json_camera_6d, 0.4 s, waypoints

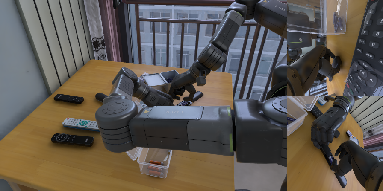R 152 20 883, 15 76 63, -93 -12 35, 3, tips 18 33 105, 18 59 107, 7 44 74, -10 40 66, -21 39 59. L 97 70 865, 53 35 77, -66 -40 64, 17, tips 13 -25 124, 15 -70 125, 6 -45 63, -10 -43 56, -22 -41 51. Base. Camera 573, -5 -82 -58
{"right": {"position": [0.152, 0.020, 0.883], "rotation": [-0.341, 0.640, -0.689, -0.929, -0.115, 0.352], "gripper": 0.003, "thumb": [0.018, 0.033, 0.105], "index": [0.018, 0.059, 0.107], "middle": [0.007, 0.044, 0.074], "ring": [-0.010, 0.040, 0.066], "little": [-0.021, 0.039, 0.059]}, "left": {"position": [0.097, 0.070, 0.865], "rotation": [-0.537, 0.843, -0.019, -0.658, -0.404, 0.635], "gripper": 0.017, "thumb": [0.013, -0.025, 0.124], "index": [0.015, -0.070, 0.125], "middle": [0.006, -0.045, 0.063], "ring": [-0.010, -0.043, 0.056], "little": [-0.022, -0.041, 0.051]}, "base": [0.000, 0.000, 0.000]}

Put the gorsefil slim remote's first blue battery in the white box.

{"right": {"position": [0.150, 0.026, 0.884], "rotation": [-0.717, 0.543, -0.437, -0.684, -0.428, 0.590], "gripper": 0.005, "thumb": [0.018, 0.032, 0.106], "index": [0.018, 0.061, 0.108], "middle": [0.007, 0.044, 0.075], "ring": [-0.010, 0.040, 0.067], "little": [-0.021, 0.039, 0.059]}, "left": {"position": [0.097, 0.075, 0.868], "rotation": [-0.543, 0.840, -0.024, -0.658, -0.407, 0.633], "gripper": 0.002, "thumb": [0.019, -0.063, 0.107], "index": [0.021, -0.032, 0.108], "middle": [0.006, -0.045, 0.063], "ring": [-0.010, -0.042, 0.056], "little": [-0.022, -0.042, 0.051]}, "base": [0.000, 0.000, 0.000]}
